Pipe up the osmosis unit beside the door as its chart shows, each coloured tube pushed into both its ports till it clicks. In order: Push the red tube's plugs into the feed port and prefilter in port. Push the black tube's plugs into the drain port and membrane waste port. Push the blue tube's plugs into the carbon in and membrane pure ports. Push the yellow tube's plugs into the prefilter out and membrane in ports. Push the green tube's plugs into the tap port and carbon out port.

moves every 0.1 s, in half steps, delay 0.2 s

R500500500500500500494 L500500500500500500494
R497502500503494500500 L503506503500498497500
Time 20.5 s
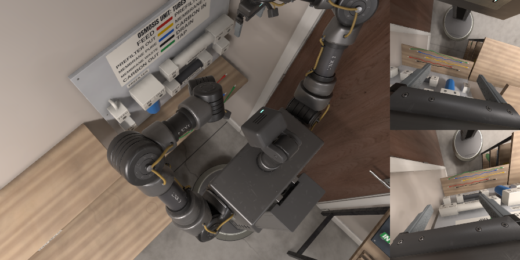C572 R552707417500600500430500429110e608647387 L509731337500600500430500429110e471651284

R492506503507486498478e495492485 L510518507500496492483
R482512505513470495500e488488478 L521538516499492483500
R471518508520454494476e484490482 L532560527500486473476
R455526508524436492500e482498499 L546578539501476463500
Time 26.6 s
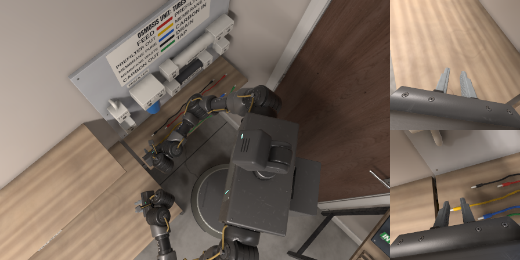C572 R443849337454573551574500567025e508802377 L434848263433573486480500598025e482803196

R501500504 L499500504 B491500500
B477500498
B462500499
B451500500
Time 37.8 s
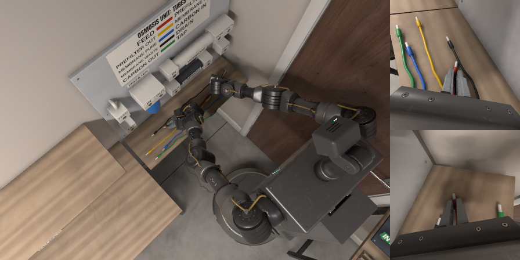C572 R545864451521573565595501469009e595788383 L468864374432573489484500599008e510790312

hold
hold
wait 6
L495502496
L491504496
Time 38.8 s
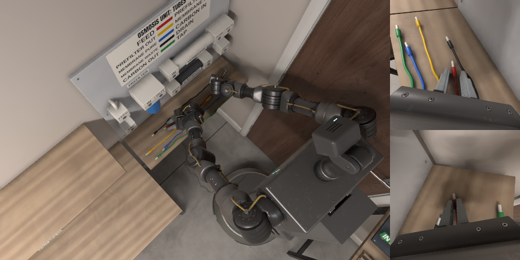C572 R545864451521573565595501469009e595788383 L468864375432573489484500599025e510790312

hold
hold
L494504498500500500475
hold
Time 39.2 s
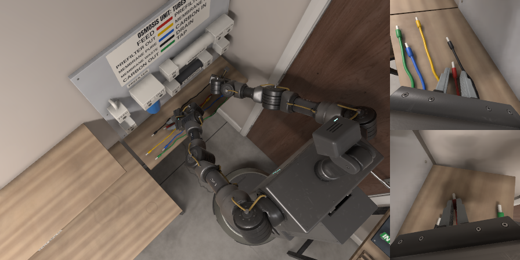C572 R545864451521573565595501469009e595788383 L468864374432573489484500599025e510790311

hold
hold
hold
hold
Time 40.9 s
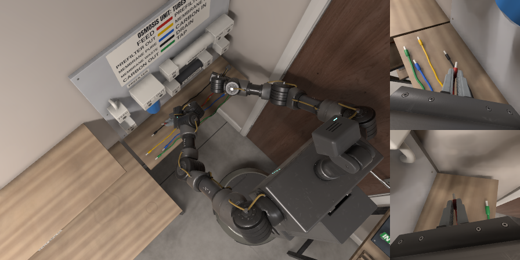C572 R544848444520573565593506465009e606792389 L467847372431573498497500600009e499793300

R431470422508478523500 L484442461495516506500
R426474418507476525500 L483446460495516506500
R426474418505476526500 L483446460494516505500
R425470420503476527500 L483446462494516505500
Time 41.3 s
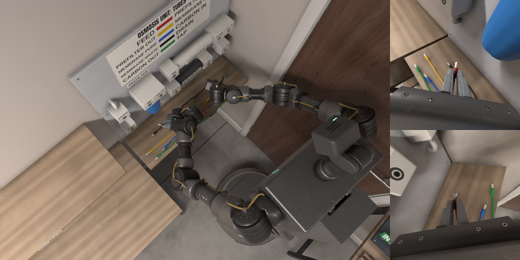C572 R532841430501571570595521477009e608793389 L464834366429570503509504600009e494795290

R427466424501476528500 L485446464494516505500
R429458428503476530500 L485446466494518505500
R431452429502476531500 L485444469494518505500
R431446432499476532500 L487442470494520505500
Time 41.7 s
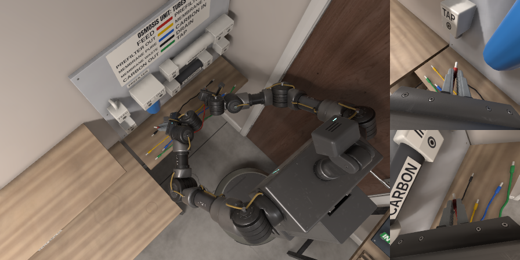C572 R517835414476567570592539494009e607793389 L461823358427568509520509598009e492799281

R433442433497476535500e488488503 L486442472495520504500
R433440436497476535500 L486442475494520505500
R433440433495476534500 L486442475494518505500
R434436434493476532500 L485442476494518505500
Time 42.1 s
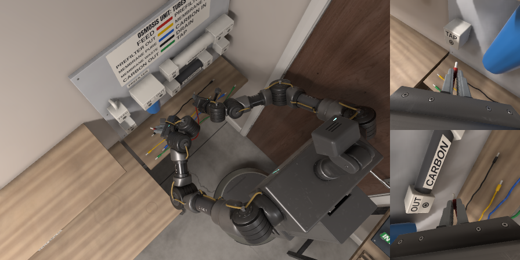C572 R503824400451559564581559508009e604789390 L458812352427566517534513593009e493802275

R439436435492474531500 L482444477493520502500
R440432436493472530500 L479446482494520501500
R443428436491470528500 L476448485494520501500
R446426435493470527500 L471448489493518500500
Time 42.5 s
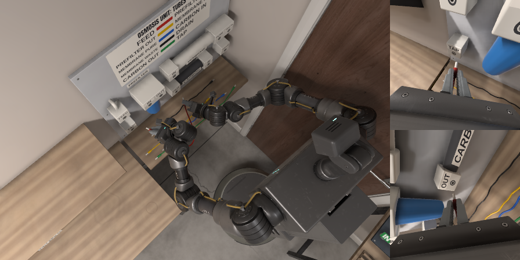C572 R490811387429549551564575517009e601787390 L454800347428566524546518587009e497806274

R449426435491468526500 L468450489494520498500
R450426436491466523500 L469450492494520498500
R452424437489466522500 L469450492493520500500
R452428440489468522500 L469452492491518498500
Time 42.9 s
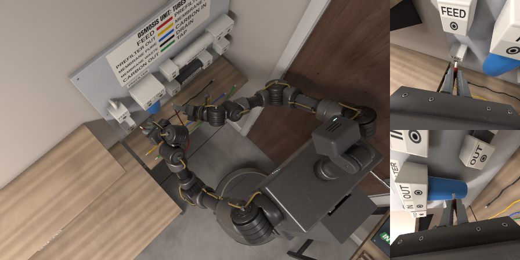C572 R479796374412537532545586524009e598786388 L449790345433568531557520579009e503808280

R452432447487470520500 L468458493493518500500
R456446462489476514500 L469466502496514499500
R461458476492482511500 L468474509496512499500
R468474493495488506500 L472482514
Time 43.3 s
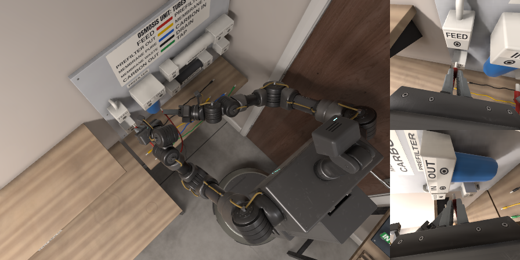C572 R469782362404525509527593524009e594785386 L442781344438570536567523570009e507804292

R475486507498494503500 L478490516
R484494511499498502500 L486496512
R491498508 L493498510
L498498506500502500500
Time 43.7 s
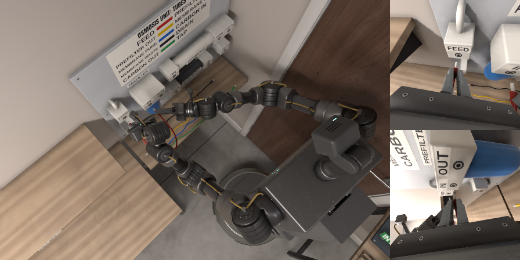C572 R463778361402521501521595523009e590781384 L437778346440571537570524567009e504799296

hold
L500500500
R500500500
hold
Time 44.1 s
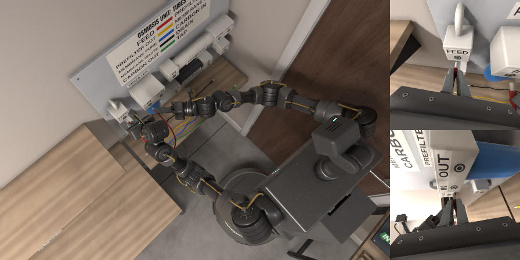C572 R462777362402521501521595523009e589780384 L436778347440571538571524566009e503798297

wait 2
L500498503
L498498506
L494498508
L492500507
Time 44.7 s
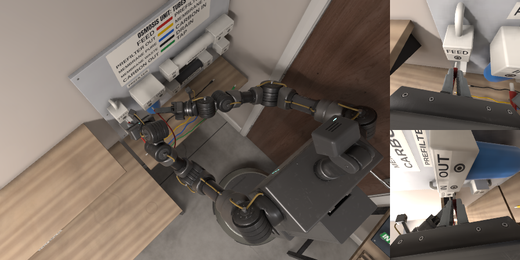C572 R462777362402521501521595523009e589780384 L436778348440571538571524566009e503798297

L491500508
L493498510
L493498510
L493498510
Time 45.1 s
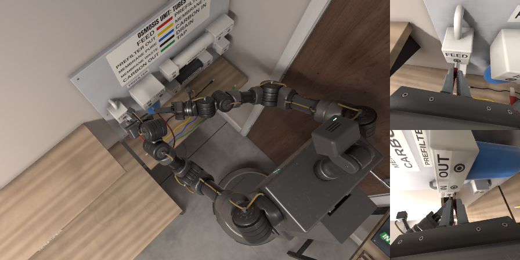C572 R462778362402521501521595523009e589780384 L434778349440571537571524566009e501797296

L492500507500498500500
L494500505
hold
hold
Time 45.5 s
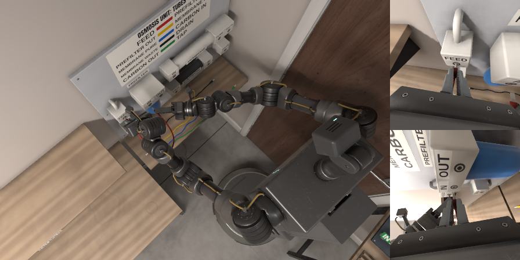C572 R463777362402521501521595523009e589780384 L433778351440571537570524567009e499796296

L495500504
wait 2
L491502508
L486502515502500504500
L485504516
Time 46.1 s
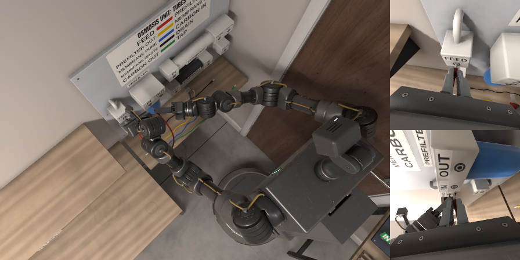C572 R463777362402521501521595523009e589780384 L433778351441572537570524567009e499796296

L485504516503502502500
L484506518
L482506521503502502500
L480506520
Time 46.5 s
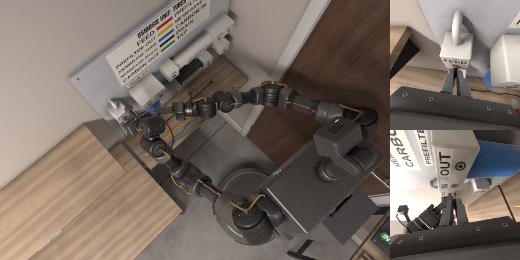C572 R463777361402521501521595523009e589780384 L432778352440571537570525567009e497795295

hold
L481506518
L483506520
hold
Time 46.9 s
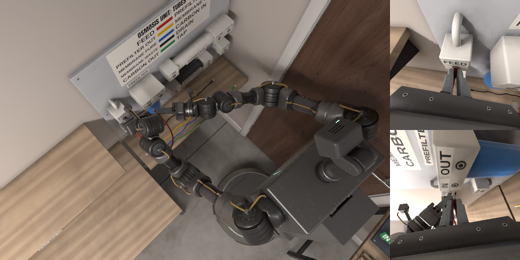C572 R463777361402521501521595523009e589780384 L431778353440571537570525567009e497795295

L484508518503502502500
L483508520
hold
hold
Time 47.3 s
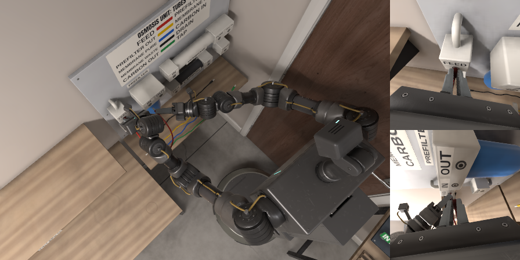C572 R463777361402521501521595523009e589780384 L431778353440571537570525567009e496794295

hold
R492508511 L488506513
R489508514 L491504508
R488508516 L496502505502500501500
R489506514 L499502502500500500513
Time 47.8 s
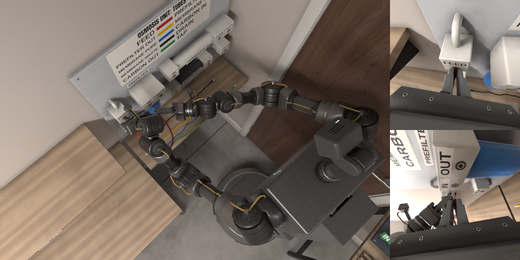C572 R463777362402521501521595523009e589780384 L431778353440571537570525567009e496794295

R490506513500498500500 L500502500
R492504511 L501500498
R492502511 L502500497
R491500506 L504498495
